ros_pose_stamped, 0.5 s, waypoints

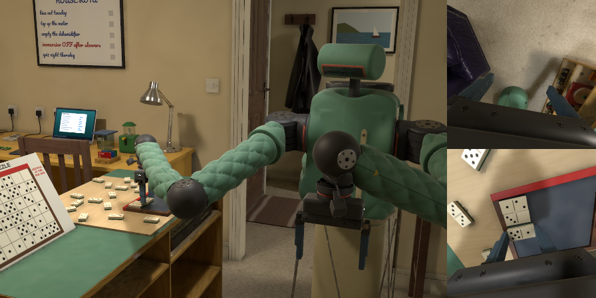R 229 -738 59, 0 0 -100, -100 -3 0, 53. L 873 54 242, 0 0 -100, 0 -100 0, 110. Base. Camera 1747 163 652, -91 -35 -22, -36 93 1
right_pose: {position: {x: 0.2286, y: -0.7382, z: 0.0587}, orientation: {x: -0.717, y: 0.697, z: 0.000, w: 0.001}}
right_gripper: {position: 0.0529}
left_pose: {position: {x: 0.8733, y: 0.0539, z: 0.2419}, orientation: {x: -1.000, y: 0.000, z: 0.001, w: 0.001}}
left_gripper: {position: 0.1100}
base: {forward: 0.0000, left: 0.0000, turn_left: 0.000}

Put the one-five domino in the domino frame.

right_pose: {position: {x: 0.2308, y: -0.7402, z: 0.0443}, orientation: {x: -0.720, y: 0.694, z: 0.001, w: 0.000}}
right_gripper: {position: 0.0450}
left_pose: {position: {x: 0.8732, y: 0.0538, z: 0.2420}, orientation: {x: -1.000, y: 0.000, z: 0.001, w: 0.001}}
